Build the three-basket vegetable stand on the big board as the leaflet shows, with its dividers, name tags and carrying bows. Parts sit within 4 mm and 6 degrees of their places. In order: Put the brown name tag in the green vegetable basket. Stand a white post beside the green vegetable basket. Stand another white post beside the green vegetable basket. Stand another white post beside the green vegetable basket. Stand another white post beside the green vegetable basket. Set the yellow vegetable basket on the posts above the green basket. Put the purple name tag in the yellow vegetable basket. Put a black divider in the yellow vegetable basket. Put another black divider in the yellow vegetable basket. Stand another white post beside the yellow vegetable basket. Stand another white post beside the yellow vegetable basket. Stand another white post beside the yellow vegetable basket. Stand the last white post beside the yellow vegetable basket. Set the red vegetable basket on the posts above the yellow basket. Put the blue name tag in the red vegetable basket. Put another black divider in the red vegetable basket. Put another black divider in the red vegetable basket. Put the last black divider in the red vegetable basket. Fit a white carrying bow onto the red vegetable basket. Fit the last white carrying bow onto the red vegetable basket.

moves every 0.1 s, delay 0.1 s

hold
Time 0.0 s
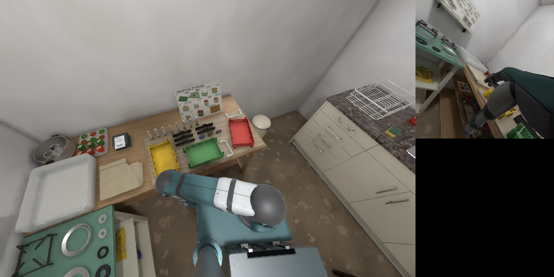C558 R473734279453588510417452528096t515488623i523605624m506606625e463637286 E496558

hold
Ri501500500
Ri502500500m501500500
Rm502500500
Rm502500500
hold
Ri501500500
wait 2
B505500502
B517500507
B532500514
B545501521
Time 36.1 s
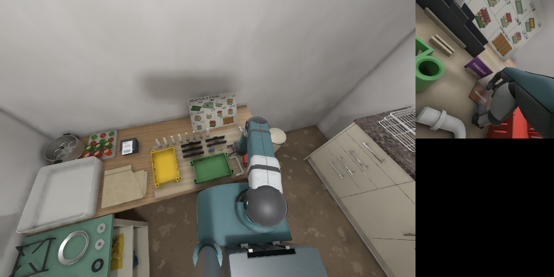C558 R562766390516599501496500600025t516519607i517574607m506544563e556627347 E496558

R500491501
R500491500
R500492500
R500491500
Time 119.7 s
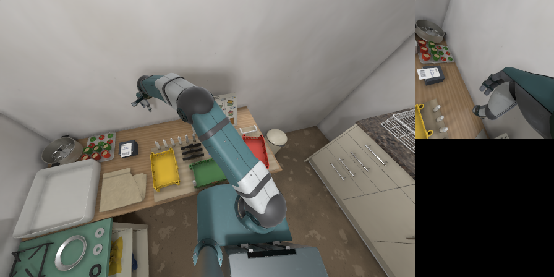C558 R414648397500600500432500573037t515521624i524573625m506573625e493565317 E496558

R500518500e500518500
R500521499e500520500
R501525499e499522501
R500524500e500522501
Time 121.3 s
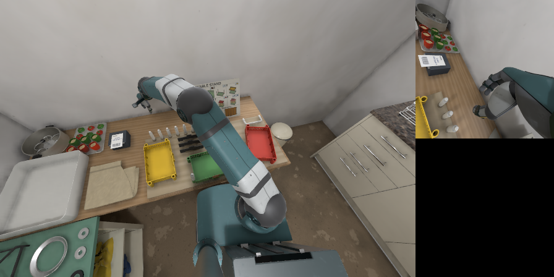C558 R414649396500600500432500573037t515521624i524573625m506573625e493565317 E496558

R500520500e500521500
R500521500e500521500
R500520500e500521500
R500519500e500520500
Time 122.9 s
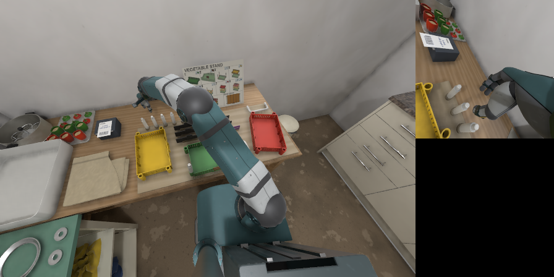C558 R414649396500600500432500573037t515521624i524573625m506573625e493567317 E496558

R500511500e501516499
R500508500e501511499
R500504500
hold
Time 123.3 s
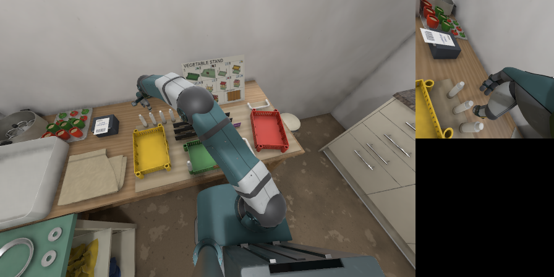C558 R414647396500600500432500573037t515521624i524573625m506573625e493566316 E496558

hold
hold
R500497500
R500495500
R499502501
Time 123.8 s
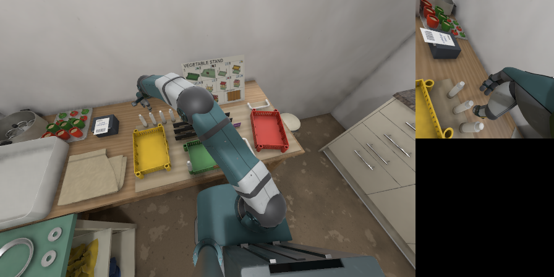C558 R414647396500600500432500573037t515521624i524573625m506573625e493566316 E496558

R499512501
R499518501
R500518500
R500512500
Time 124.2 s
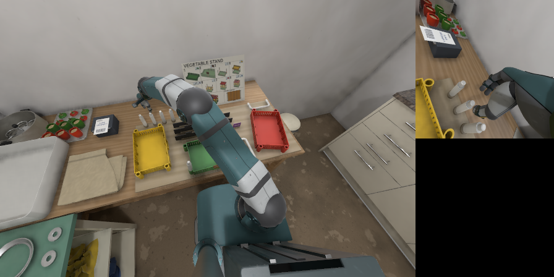C558 R414652397500600500432500573037t515521624i524573625m506573625e492568317 E496558

hold
hold
hold
hold
R501508499t500502500i500499500m500499500
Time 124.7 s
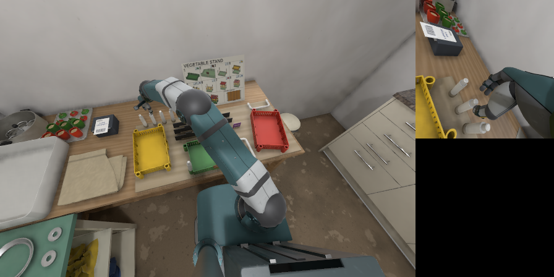C558 R414654397500600500432500573037t515521624i524573625m506573625e492569318 E496558

R501516498t501507499i499497499m500497499
R501521498t500502500i500499500m500499500
R501522499t501506499i499497500m500497499
R501522499t500500501i500500501m500499500
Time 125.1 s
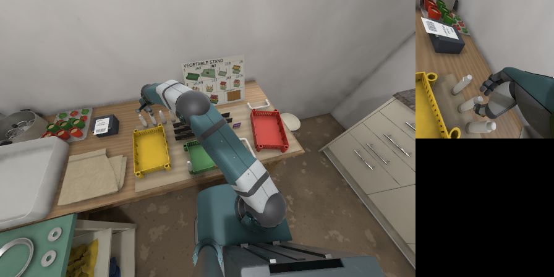C558 R414661396500600500432500573031t515525624i524571625m506571625e491572319 E496558

R500519500t500505499i500497499m500497499
R500511500t500499500i500499500m500500501
R500504500t500497501
hold
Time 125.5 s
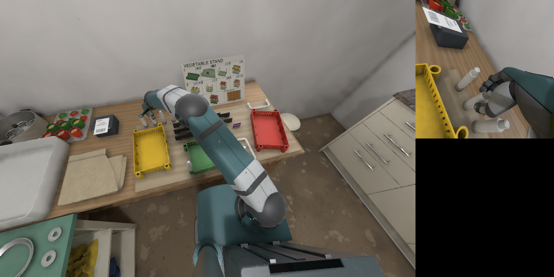C558 R414667396500600500432500573027t516527624i524569625m506569625e490574320 E496558

hold
Rt500506500i500495500m500495500
hold
Rt500506500i500495500m500494500
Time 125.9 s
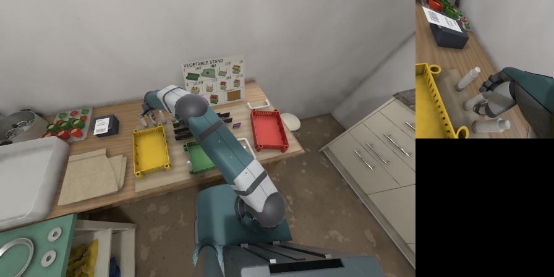C558 R414667396500600500432500573025t515527625i523566625m506567626e490574320 E496558

Rt500505500i500495500m500494500
Rt500505500i500495500m500494500
Rt500500499i501500500m500494500
Rt500505498i500498499m500498499
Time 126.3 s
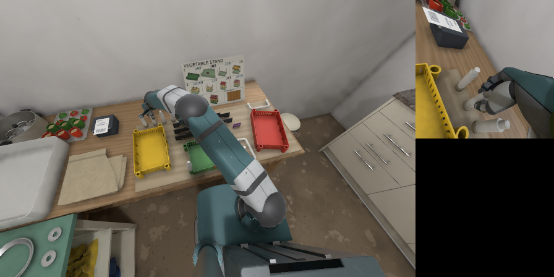C558 R414667396500600500432500573016t515530625i524562626m506561626e490574320 E496558

Rt501512496i499496498m500497497
R500499500t501513496i499495498
R500492500m500496498
R501484500t500511497m500495498
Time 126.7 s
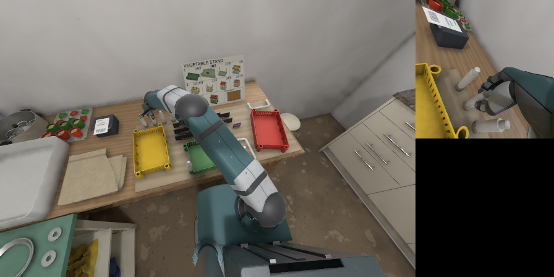C558 R414667396500600500432500573015t516532624i524562625m506562625e490574320 E496558

R503478498i499494499
R507475495
R516471488500502501500t501511497m500494498
R526469481499503502500i499494498
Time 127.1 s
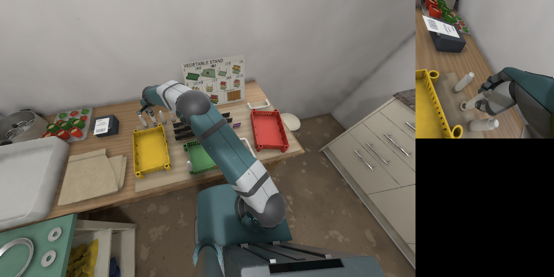C558 R416657394500600500432499574015t515532624i524562626m506562625e494565316 E496558

R537474479499504501500t501512497
R545482481499505501500t501514496i499493498m499493497
R549489485499506500500
R551493487499506499500t502514496
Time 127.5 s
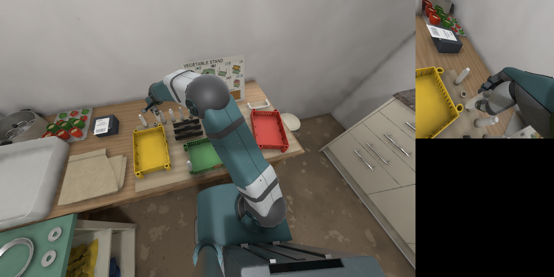C558 R430648387497600500437498577014t515532624i524562625m506561625e502552309 E496558

R553496489499506499500
R554497491500506499500
R554497492500507499500
R554498492499507499500
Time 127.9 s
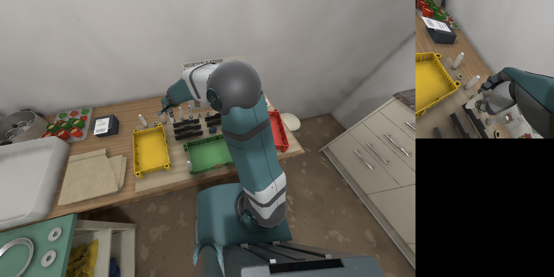C558 R452646382497600500444498583014t515533624i524562626m506561625e514541302 E496558

R554498492499508499500
R555498493499508499500
R555498493500509499500
R555499493500509499500
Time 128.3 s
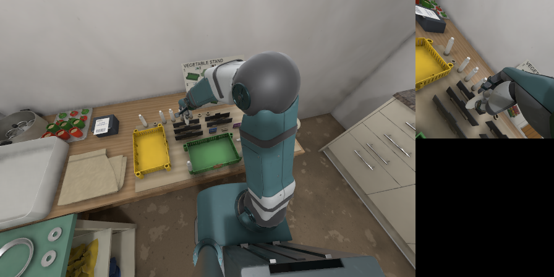C558 R474645378498600500454499589014t516533624i524562626m506561625e524535295 E496558

R555499493499510499500
R556500493499510499500
R556500493500511499500
R556501493500511499500
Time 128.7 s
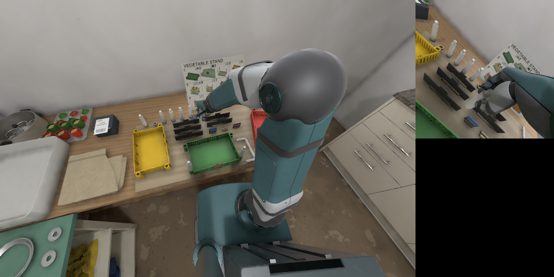C558 R496644374498600500467499594014t516533624i524562626m506561625e533531288 E496558

R556502493499512499500
R556504493499512499500
R555509493499512499500
R551513494500512499500
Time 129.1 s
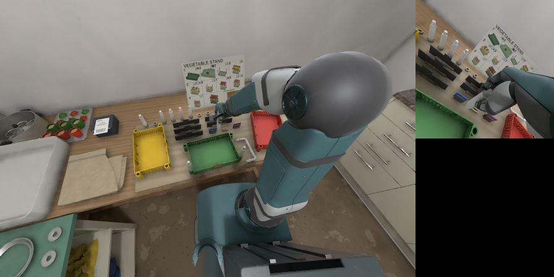C558 R521645370499600500486500599014t516533624i524562626m506561625e539529282 E496558

R538517496500509499500i498492497
R525518497500505499500
R514513499
R507505500500501499500
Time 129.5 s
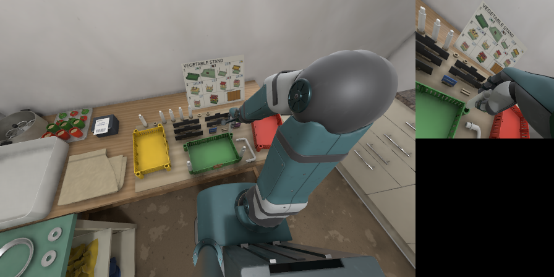C558 R534651368499600500497500600014t515533624i524562625m506561625e541529285 E496558

hold
hold
hold
R501504499
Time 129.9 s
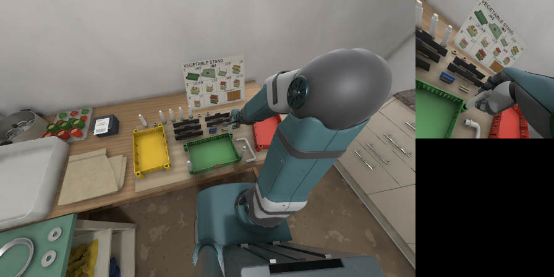C558 R535653368500600500497500600014t515533624i524562625m506561625e541530286 E496558

R501509498
R501511499
R500511500
R500511500
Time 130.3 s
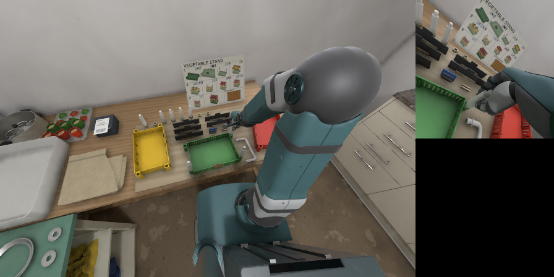C558 R536657368500600500498500600014t515532624i524562625m506561625e541531290 E496558

R500510499
R500506500
hold
hold
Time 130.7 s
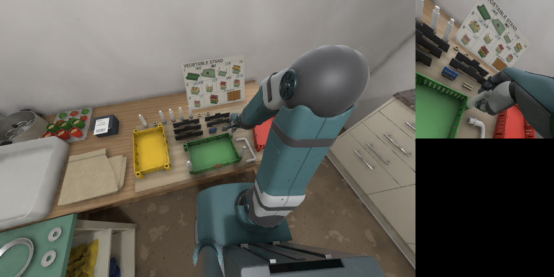C558 R536660368500600500498500600014t515532624i524562625m506561625e541532293 E496558

Rt500510497i499494498m500496498
Rt500504499i500498499m500498499
Rt500499500i500501500m500501500
Rt500497500i500503500m500503500
Rt500495500i500505500m500505500
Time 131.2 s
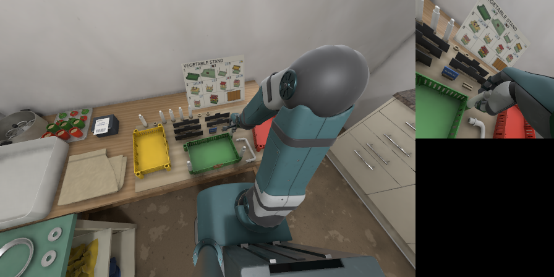C558 R536660368500600500498500600017t515531624i524563625m506562625e541532293 E496558

Rt500489500i500512500m500512500
Rt500491500i500508500m500509500
Rt500495500
Rm501501500
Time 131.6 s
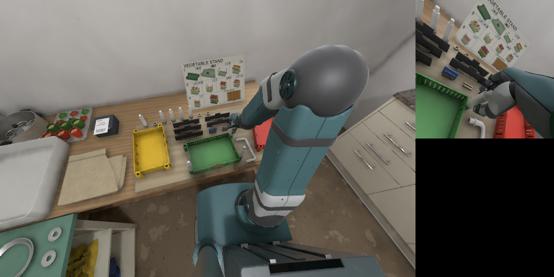C558 R536660368500600500498500600037t515521624i524573625m506573625e541532293 E496558

hold
R500498500
R500489500
R500479500
R500472500
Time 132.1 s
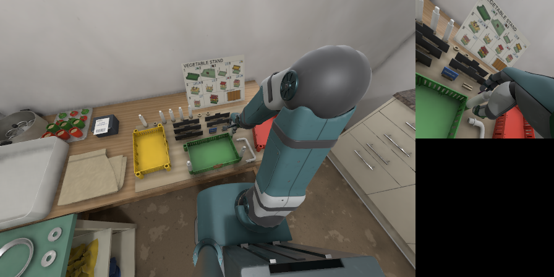C558 R536657368500600500498500600037t515521624i524573625m507573625e541530288 E496558

R497470500
R485471503500496500500
R471474506500492500500
R459482508499489500500
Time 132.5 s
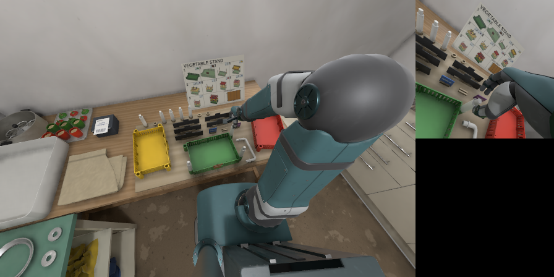C558 R533646368500600500495500600037t515521624i524573625m507573625e541528280 E496558

R450489509499488500500
R445495509500487501500
R444498509500487501500
R443500509500488501500
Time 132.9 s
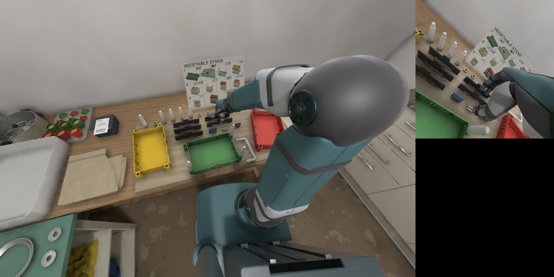C558 R511640372501600500476500597037t515521624i524573625m507573625e537529282 E496558

R443502509500488501500
R443502509500489501500
R443502508500490501500
R443503508500490501500
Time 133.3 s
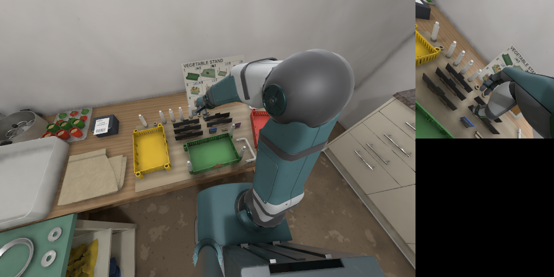C558 R491640376501600500461501592037t515521624i524573625m507573625e531531288 E496558

R443503509501490501500
R443503509501491501500
R443503508500492501500
R444503508500492501500
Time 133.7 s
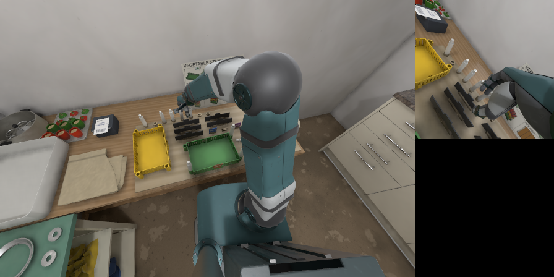C558 R468641381501600500448500586037t515521624i524573625m507573625e522536297 E496558

R444503509501492501500
R444504509501493501500
R445504508500493501500
R445505508500494501500
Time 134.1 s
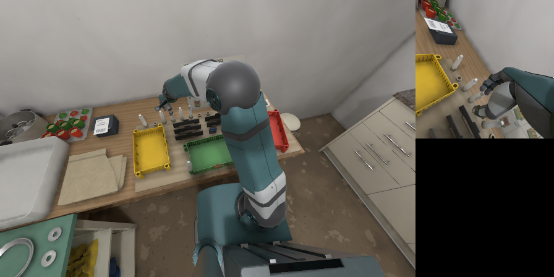C558 R444642385500600500439500579037t515521624i524573625m507573625e511544304 E496558

R445505509500494501500
R446507509500494501500
R446509509501495501500
R448513509501495501500
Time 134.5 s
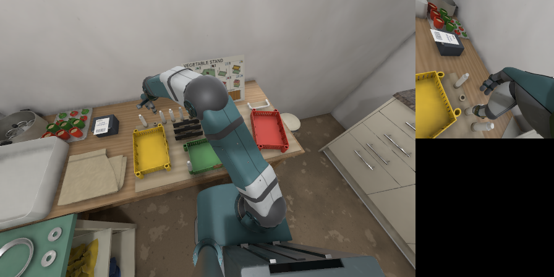C558 R418644389501600499431501573037t515521624i524573625m507573625e495560312 E496558

R453518508501496501500
R466522505500497501500
R479521503
R490513502
